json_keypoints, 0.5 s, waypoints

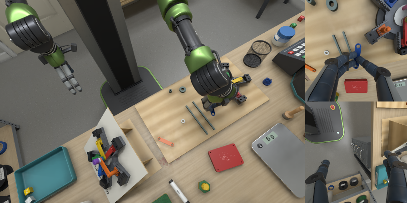R 191 -221 160, 29 0 -96, 96 0 29, 126, tips 0 -75 146, 12 74 147, -12 74 147. L 553 199 87, -4 -1 -100, 37 93 -3, 0, tips 0 9 145, 12 -7 147, -12 -7 147. Base. Camera 685 -86 697, -40 15 -90, 50 86 -8
{"right": {"points": [156.1, -221.0, 274.3, 121.6, -220.8, 138.1, 261.2, -220.9, 181.0], "thumb": [0.0, -74.9, 145.6], "index": [11.5, 73.7, 146.7], "middle": [-11.5, 73.7, 146.7]}, "left": {"points": [557.8, 200.7, 206.9, 556.4, 208.7, 86.7, 549.0, 190.1, 87.2], "thumb": [0.0, 9.2, 145.2], "index": [11.5, -6.5, 147.1], "middle": [-11.5, -6.7, 147.1]}, "base": [0.0, 0.0, 0.000]}

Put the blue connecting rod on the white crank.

{"right": {"points": [156.1, -220.8, 274.2, 121.7, -220.7, 138.0, 261.3, -220.9, 181.1], "index": [11.5, 73.6, 146.8], "middle": [-11.5, 73.6, 146.8]}, "left": {"points": [533.8, 223.9, 215.6, 534.5, 233.1, 95.6, 541.8, 214.5, 95.9], "thumb": [0.0, 3.0, 142.5], "index": [11.5, -0.7, 144.8], "middle": [-11.5, -1.1, 144.7]}, "base": [-0.1, 0.2, 0.000]}
